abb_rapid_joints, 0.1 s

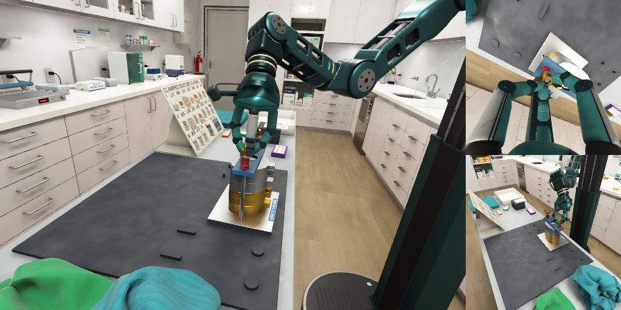R joints -28 43 73 32 -92 129, 541 303 1090, 3 -2 -100, -6 -100 2, 8, tips 0 -8 148, 21 12 154, -4 2 148. Torso joints 827. Base. Camera 521 827 1287, 10 -92 -38, -99 -13 5
MoveAbsJ [-27.9,43.4,72.9,31.5,-92.0,128.6], vmax, fine, tool0;
g_MoveTo 7.7;
Set_thumb [0.0,-8.3,147.6];
Set_index [20.6,11.9,153.7];
Set_middle [-3.8,2.2,148.4];
Set_torso [826.7];
Set_base [0.0,0.0,0.0];

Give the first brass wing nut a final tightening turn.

MoveAbsJ [-27.5,45.1,69.0,32.1,-91.5,127.8], vmax, fine, tool0;
g_MoveTo 0.0;
Set_index [19.1,10.9,153.3];
Set_middle [-3.3,1.7,147.9];
Set_base [-0.2,0.0,0.0];
